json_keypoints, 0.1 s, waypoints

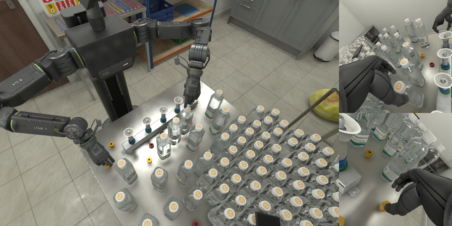R 467 -274 85, 0 3 -100, 99 11 0, 37, tips 13 15 104, 20 64 105, 5 64 105, -8 34 56, -18 33 50. L 523 121 250, -9 -11 -99, -75 66 0, 36, tips 13 -6 104, 12 -73 105, 5 -37 63, -8 -34 55, -18 -32 50. Base. Camera 831 -242 823, -43 38 -82, 64 77 3
{"right": {"points": [467.3, -277.8, 205.3, 438.8, -277.0, 85.3, 495.1, -270.8, 85.3], "thumb": [12.5, 14.6, 104.3], "index": [19.6, 63.7, 105.0], "middle": [5.2, 63.9, 105.4], "ring": [-8.2, 33.6, 55.6], "little": [-17.6, 32.6, 50.1]}, "left": {"points": [534.1, 133.6, 368.4, 502.2, 139.6, 249.5, 544.2, 102.4, 249.6], "thumb": [12.7, -6.0, 104.1], "index": [12.2, -72.9, 104.9], "middle": [4.7, -36.6, 62.6], "ring": [-8.0, -34.0, 55.3], "little": [-17.7, -32.3, 49.8]}, "base": [0.0, 0.0, 0.000]}

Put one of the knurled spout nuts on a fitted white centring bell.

{"right": {"points": [465.7, -294.3, 190.5, 437.8, -296.4, 70.4, 494.5, -291.5, 70.7], "thumb": [12.8, 14.9, 104.3], "index": [19.6, 63.4, 105.4], "middle": [5.2, 64.1, 105.4], "ring": [-7.7, 33.6, 55.4], "little": [-17.4, 32.6, 49.2]}, "left": {"points": [534.3, 134.0, 368.3, 502.2, 140.1, 249.4, 544.5, 102.7, 249.5], "thumb": [12.7, -5.1, 104.8], "index": [12.3, -73.1, 104.9], "middle": [4.7, -36.6, 62.7], "ring": [-8.9, -34.0, 55.7], "little": [-17.3, -32.4, 49.2]}, "base": [0.0, 0.5, 0.000]}
